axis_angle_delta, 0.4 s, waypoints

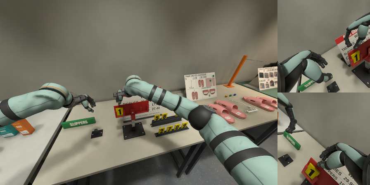R 560 122 285, -2 28 -96, 91 40 10, 11, tips 13 32 105, 20 56 105, 7 56 105. L 492 249 302, 15 -31 -94, -97 -25 -7, 26, tips 13 -20 105, 20 -59 105, 5 -58 105. Base. Camera 112 2 628, 86 0 -52, 0 -100 0

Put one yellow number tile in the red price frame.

right position: 0.0 0.0 -1.1; rotation: 0.16 -0.63 -0.76 0.2; gripper: 1.2; thumb: 0.0 0.0 0.0; index: -0.2 0.0 0.0; middle: -0.1 0.0 0.0
left position: 0.0 0.0 0.0; gripper: 2.6; thumb: 0.0 0.0 0.0; middle: 0.0 0.0 0.0
base: 0.0 0.0 0.0
